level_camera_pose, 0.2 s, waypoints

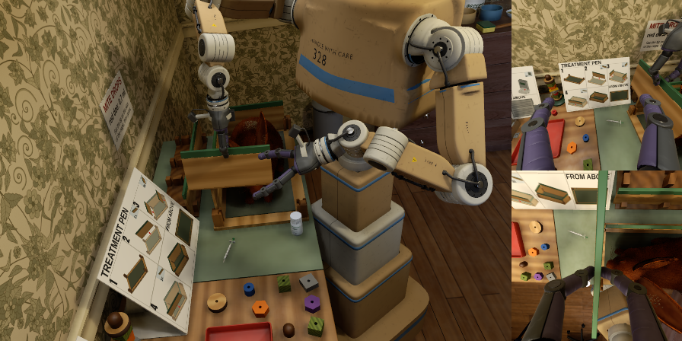R -169 675 976, -3 100 -3, -1 3 100, 2, tips 0 -9 145, 0 10 146. L -61 608 771, -92 37 8, 9 0 100, 126, tips 0 75 146, 0 -74 147. Base. Camera 984, -7 61 79, 99 12 0
R458669494497600497499503600002t500500500i500500500 L485652443408537508509500600126t500500500i500500500 B500500500

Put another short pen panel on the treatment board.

R476684496499600499497501600000t500521488i500470481
